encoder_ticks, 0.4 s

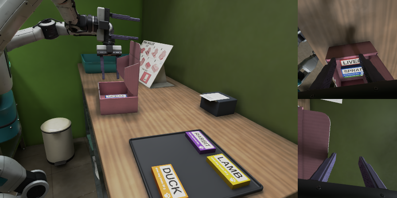R joints 141 5 -122 97 -126 85 22, 623 -81 350, 94 -34 -7, 6 -3 100, 65. L joints 109 17 -108 52 -47 87 103, 569 78 100, -12 -34 -93, 94 -33 0, 65. Torso joints 266. Base. Camera 168 -803 358, 56 74 -37, 81 -59 5
3651,2100,659,3148,618,3012,2295,65,3292,2237,816,2640,1508,3037,3221,65,266,0,0,2048

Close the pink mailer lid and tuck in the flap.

3643,2098,654,3147,612,3010,2301,58,3285,2240,815,2644,1505,3029,3218,65,266,0,0,2048
